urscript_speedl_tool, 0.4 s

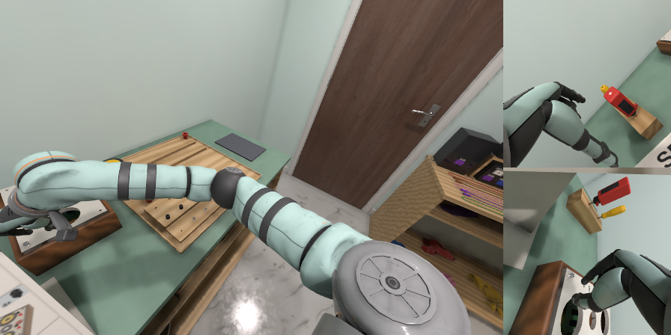R -388 400 209, -19 93 31, -91 -5 -41, 9, tips 12 24 105, 13 55 105, 5 37 62. L -579 212 -124, -11 99 8, 80 14 -58, 61, tips 13 11 103, 13 -89 104, 5 -37 63. Base. Head -43 29. Camera 528, 10 62 78, 99 -16 0

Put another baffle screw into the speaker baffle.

speedl(in_tool([0.005, -0.214, 0.020, 0.13, 0.02, 0.28]), a=5) # right
rq_move(226) # right
set_thumb([0.000, 0.000, 0.000]) # right
set_index([0.000, 0.000, 0.000]) # right
set_middle([0.000, 0.000, 0.000]) # right
speedl(in_tool([0.001, 0.000, -0.001, 0.00, 0.00, 0.00]), a=5) # left
rq_move(62) # left
set_thumb([0.000, 0.000, 0.000]) # left
set_index([0.000, 0.000, 0.000]) # left
set_middle([0.000, 0.000, 0.000]) # left
set_base([0.000, 0.000, 0.000])
set_head([0.00, 0.00])
